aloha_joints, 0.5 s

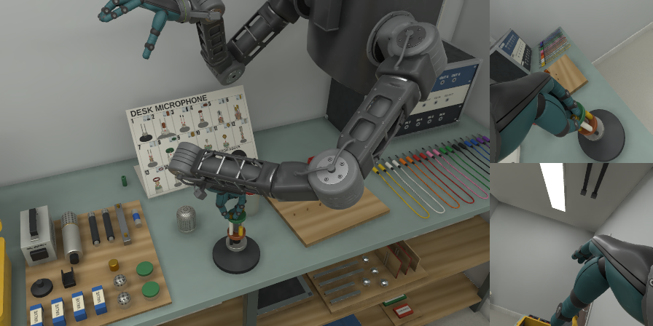R joints 36 15 -29 128 -6 -67 44, 583 -62 629, 76 30 -57, 61 -7 79, 96, tips 15 -12 123, 21 106 124, 4 106 125, -13 107 122. L joints 54 26 -77 80 88 -103 -126, 414 121 184, 0 0 -100, 100 -1 0, 5, tips 15 -35 124, 24 -55 126, 7 -55 125, -10 -41 65. Torso joints 602. Base. Camera 734 885 1009, -33 -71 -62, -91 41 2
[0.942, 0.458, -1.351, 1.404, 1.542, -1.801, -2.202, 0.05, 0.015, -0.035, 0.124, 0.024, -0.055, 0.126, 0.007, -0.055, 0.125, -0.010, -0.041, 0.065, 0.626, 0.261, -0.509, 2.226, -0.104, -1.168, 0.770, 1.00, 0.015, -0.012, 0.123, 0.021, 0.106, 0.124, 0.004, 0.106, 0.125, -0.013, 0.107, 0.122, 0.602, 0.000, 0.000, 0.000]

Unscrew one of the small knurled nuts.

[0.840, 0.570, -1.216, 1.483, 1.602, -1.605, -1.827, 0.00, 0.015, -0.045, 0.122, 0.023, -0.050, 0.124, 0.006, -0.051, 0.123, -0.010, -0.041, 0.060, 0.626, 0.262, -0.508, 2.226, -0.104, -1.168, 0.770, 1.00, 0.015, -0.012, 0.123, 0.021, 0.106, 0.124, 0.004, 0.106, 0.125, -0.013, 0.107, 0.122, 0.602, 0.000, 0.000, 0.000]
